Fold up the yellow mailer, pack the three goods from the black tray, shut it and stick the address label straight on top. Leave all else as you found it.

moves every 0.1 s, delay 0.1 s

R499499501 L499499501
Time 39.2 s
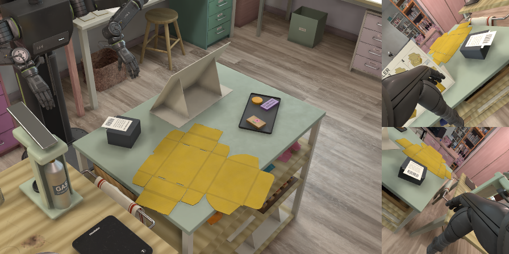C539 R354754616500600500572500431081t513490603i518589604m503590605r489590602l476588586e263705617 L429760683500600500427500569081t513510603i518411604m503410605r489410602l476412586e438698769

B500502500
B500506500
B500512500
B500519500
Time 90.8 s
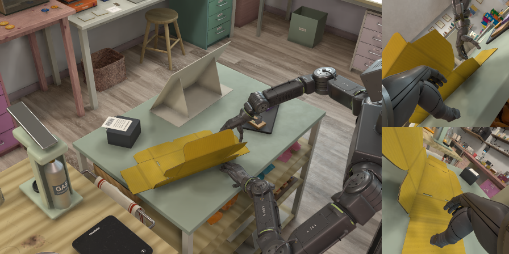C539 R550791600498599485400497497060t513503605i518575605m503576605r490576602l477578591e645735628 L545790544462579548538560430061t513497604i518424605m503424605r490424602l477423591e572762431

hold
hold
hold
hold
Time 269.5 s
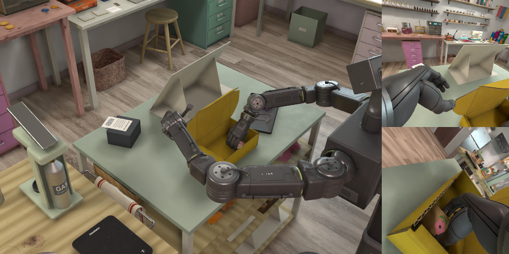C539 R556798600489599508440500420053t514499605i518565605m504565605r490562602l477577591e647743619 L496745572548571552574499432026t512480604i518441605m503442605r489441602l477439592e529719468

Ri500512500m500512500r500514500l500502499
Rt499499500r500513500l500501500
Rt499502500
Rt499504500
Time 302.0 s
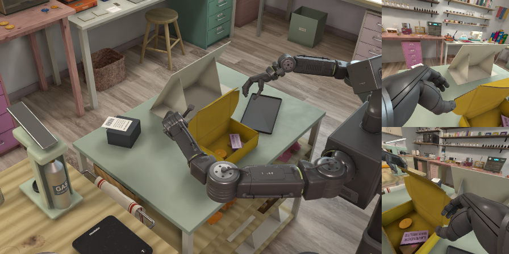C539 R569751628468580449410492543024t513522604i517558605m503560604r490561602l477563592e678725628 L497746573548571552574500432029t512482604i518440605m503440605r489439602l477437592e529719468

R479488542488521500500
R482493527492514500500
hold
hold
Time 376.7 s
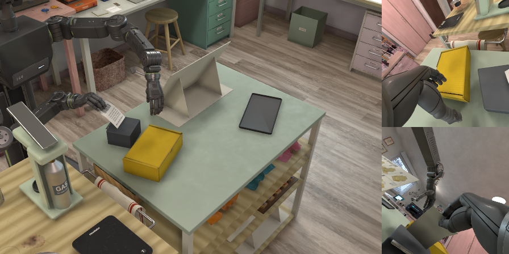C539 R412762621585547475546412487000t513536604i517545605m504544606r490542601l477541592e315774577 L463762618487599507469489594070t513502604i518420605m503419605r490419602l477420589e422710699

R497486501500500499500
hold
hold
hold
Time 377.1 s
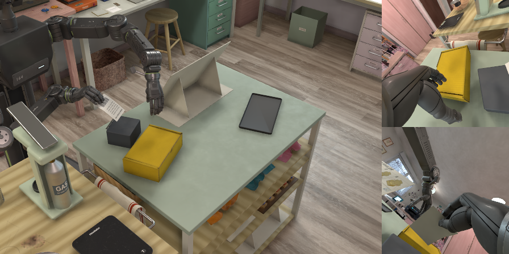C539 R411756621585547476545412487000t513536604i517545605m504544606r490542601l477541592e315774578 L463761618487599507469489594070t513502604i518420605m503419605r490419602l477420589e422711699

hold
B501500499
B508500490
B518500477
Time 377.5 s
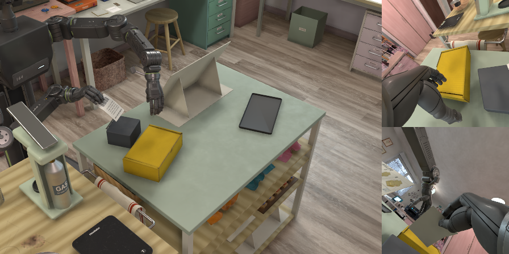C539 R411756621585547476545412487000t513536604i517545605m504544606r490542601l477541592e315774578 L463761618487599507469489595070t513502604i518420605m503419605r490419602l477420589e422711699

B526499468
B525499470
B515500482
hold
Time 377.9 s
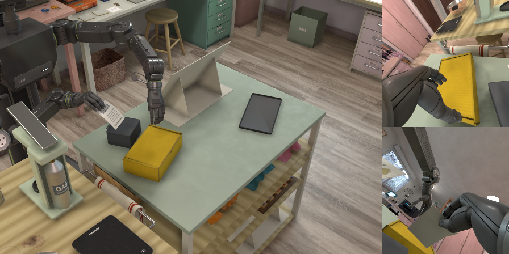C539 R414757607583547469544412483000t513536604i517545605m504544606r490542601l477541592e315774572 L465762600487599508476489597070t513502604i518420605m503419605r490419602l477420589e430711684

hold
hold
Rt500508497i500494498m500495497
hold
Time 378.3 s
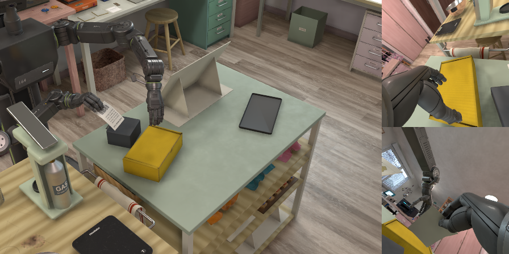C539 R413755607583547468544411484000t513536604i517545605m504544606r490542601l477541592e315774571 L464760599488599507477490597070t513502604i518420605m503419605r490419602l477420589e431710684

hold
hold
hold
hold
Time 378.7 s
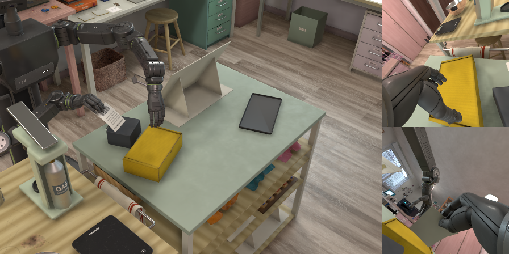C539 R414756606582547468544412483000t513535604i518545605m503543605r490542601l477541592e315774571 L465762598487599508477489597070t513502604i518420605m503419605r490419602l477420589e431711683

hold
hold
hold
hold
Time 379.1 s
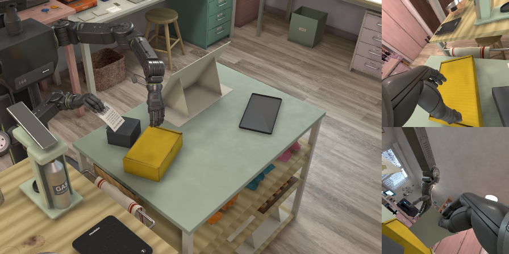C539 R414756606582547468544412483000t513535604i518545605m503543605r490542601l477541592e315774571 L465762598487599508477489597070t513502604i518420605m503419605r490419602l477420589e431711683

R512500496500501499500 L508504511500498500500
R528500490499502499500 L517509520500495500500
R546501484499502498500e527491506 L525514528500493500500
R558501480499503499500e534487508 L527514530500493500500
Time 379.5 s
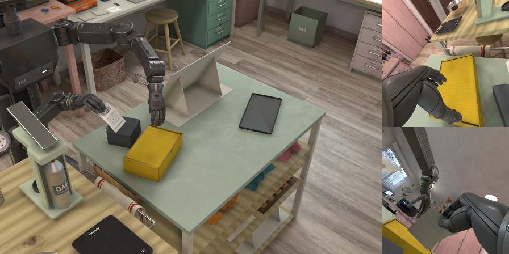C539 R417756605582546468543411483000t513535604i518545605m503543605r490542601l477541592e316774572 L467762600487599508476489596070t513502604i518420605m503419605r490419602l477420589e432711684

R565500476e538484510 L519511523500495500500
R567499473e541481512
R568498471e541478513
R567497469501500500500e541475514
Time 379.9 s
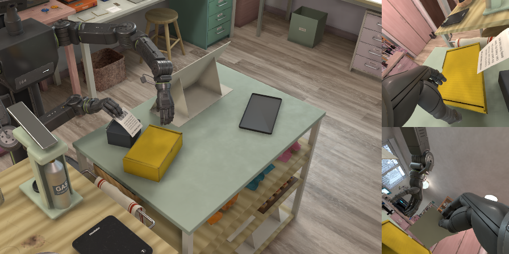C539 R436757598582545465542411483000t513535604i518545605m503543605r490542601l477541592e327770575 L474766608486599507470489595070t513502604i518420605m503419605r490419602l477420589e433714689

R562497469501499501500e539473514
R555497472501498501500e535474514
R540497478
R525497486501499501500
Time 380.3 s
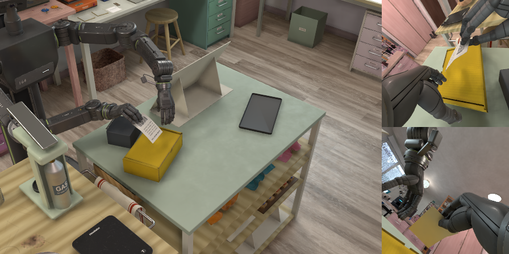C539 R456756588582546466543411483000t513535604i518545605m503543605r490542601l477541592e340762579 L474767608487599507470489595070t513502604i518420605m503419605r490419602l477420589e433714689

R512498492 L498498500
hold
hold
hold
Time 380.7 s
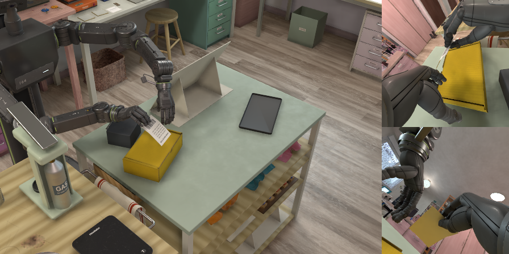C539 R463756584582547467543412482000t513535604i518545605m503543605r490542601l477541592e344759581 L474767608487599507470489595070t513502604i518420605m503419605r490419602l477420589e433714689

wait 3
R498498500
L498498500
hold
hold
R498499500 L498499500
hold
hold
R498504500500496500500
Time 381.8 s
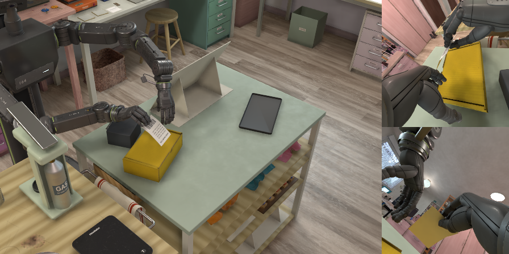C539 R463756584582547467544412482000t513535604i518545605m503543605r490542601l477541592e344758581 L474766608487599507470489595070t513502604i518420605m503419605r490419602l477420589e433714689

R499509500500493500500
R499515500500493500500
R498518500
R497520500
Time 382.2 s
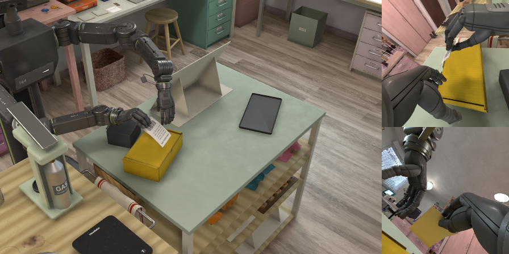C539 R463759584583547471545412485000t513535604i518545605m503543605r490542601l477541592e343759580 L474766608487599507470489595070t513502604i518420605m503419605r490419602l477420589e433714689

R496520501500499501500
R495519502501500503500
R493517502501500504500 L498499499
R492516502502500505500 L497501493
